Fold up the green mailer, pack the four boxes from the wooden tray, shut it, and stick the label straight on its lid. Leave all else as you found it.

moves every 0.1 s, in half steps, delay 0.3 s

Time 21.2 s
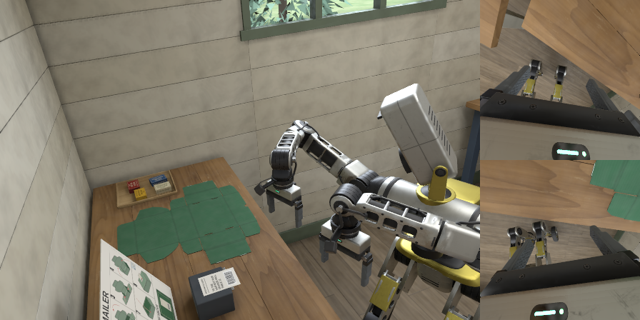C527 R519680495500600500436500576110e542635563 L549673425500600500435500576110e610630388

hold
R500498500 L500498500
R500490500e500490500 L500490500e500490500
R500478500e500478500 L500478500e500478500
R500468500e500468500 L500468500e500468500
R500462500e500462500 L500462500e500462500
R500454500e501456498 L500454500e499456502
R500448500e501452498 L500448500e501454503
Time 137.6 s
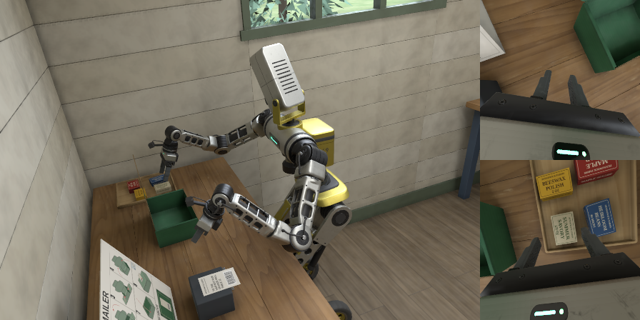C527 R386701627464592486464500593079e456687671 L441697503446583515527500596034e527697490

hold
R499520495500500500493
R497538489500498500488
R495554485
R494556487500498500500
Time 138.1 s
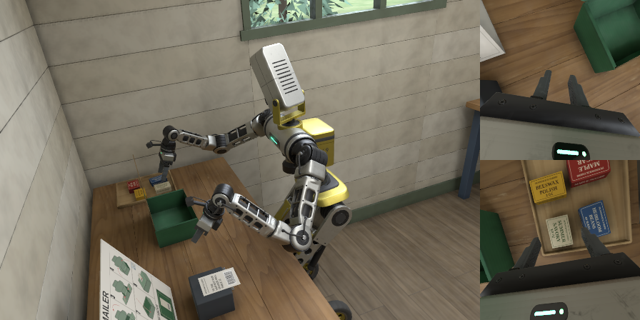C527 R385701627464592487465500594078e456687671 L441697503446583515527500596034e527697490

R493548491
R496534495
R498518499
hold
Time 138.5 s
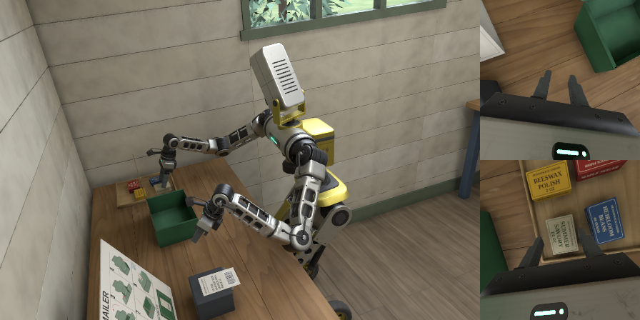C527 R384713625464592486463500593067e458691670 L441697503446583515527500596034e527697490

hold
R500500500500500500460
R500500500500500500460
R500500500500500500460
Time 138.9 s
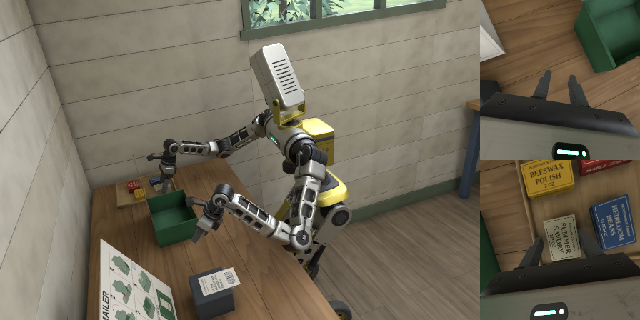C527 R384716624464592486463500593067e459692670 L441697503446583515527500596034e527697490

R500500500500500500490
R500498500500500500490
R500490500500500500490
R502478501
R503460502
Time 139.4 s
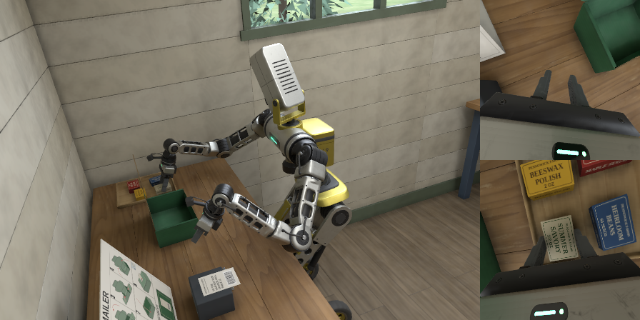C527 R384716624464592486463500593053e459692670 L441697503446583515527500596034e527697490

R504448500
R504452500
R502464501
R502480501
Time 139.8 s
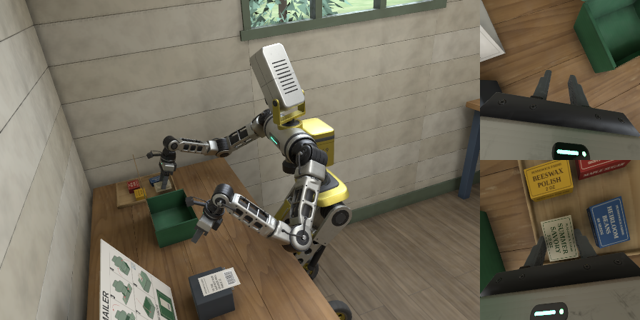C527 R384709625464592486463500593053e457689670 L441697503446583515527500596034e527697490

hold
hold
hold
R509484480499500502506
